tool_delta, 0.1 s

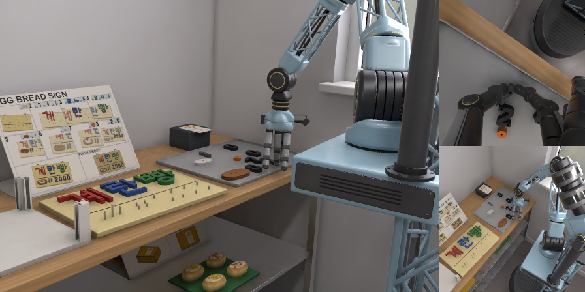R 217 462 1632, 0 100 1, -18 1 -98, 8, tips 0 -18 176, 30 118 162, 0 14 178, -30 119 161. Camera 490, 1 25 97, 100 -3 0

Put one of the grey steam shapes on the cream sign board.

R501502489499500500492t500504499i500495504m500495498r500493505
